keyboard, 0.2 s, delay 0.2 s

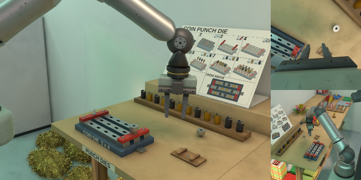R 129 311 765, -1 100 -1, 99 1 -14, 40. Base. Camera 405, 0 29 96, 100 -1 0

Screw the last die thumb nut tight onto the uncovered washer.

> d32 f12 w11 q15
